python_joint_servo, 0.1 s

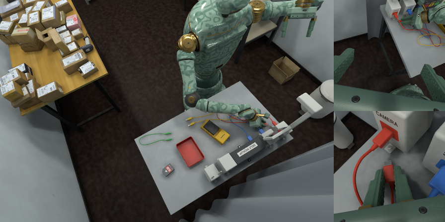R joints 70 25 -64 82 78 -58 -170, 655 -35 16, 43 56 -70, 79 -61 0, 16. L joints 101 62 -31 133 -119 123 -1, 405 225 364, 54 -37 -75, -53 -85 3, 110. Torso joints 226. Base. Camera 793 -640 1104, -43 12 -90, 47 87 -11
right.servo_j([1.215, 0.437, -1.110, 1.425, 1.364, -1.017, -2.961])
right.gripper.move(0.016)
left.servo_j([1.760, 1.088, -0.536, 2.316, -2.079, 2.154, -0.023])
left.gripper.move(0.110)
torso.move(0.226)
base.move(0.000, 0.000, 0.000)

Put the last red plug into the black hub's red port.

right.servo_j([1.220, 0.431, -1.114, 1.414, 1.369, -1.026, -2.959])
right.gripper.move(0.009)
left.servo_j([1.761, 1.087, -0.537, 2.314, -2.080, 2.155, -0.024])
